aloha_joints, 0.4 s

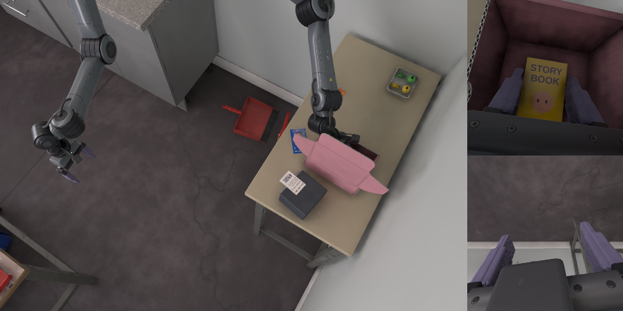R joints 23 -5 17 76 51 -91 50, 538 -337 851, 16 16 -98, -89 45 -7, 94. L joints 31 48 -48 58 -20 -44 -75, 578 595 819, 40 50 -77, 78 -63 0, 57. Torso joints 515. Base. Camera 1009 213 2040, -37 -1 -93, 6 100 -4
[0.543, 0.838, -0.832, 1.007, -0.348, -0.775, -1.317, 0.61, 0.396, -0.079, 0.299, 1.330, 0.895, -1.583, 0.875, 1.00, 0.515, 0.000, 0.000, 0.000]

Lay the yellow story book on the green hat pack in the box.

[0.543, 0.837, -0.833, 1.005, -0.346, -0.773, -1.318, 0.73, 0.396, -0.079, 0.299, 1.329, 0.895, -1.583, 0.875, 1.00, 0.515, 0.000, 0.000, 0.000]
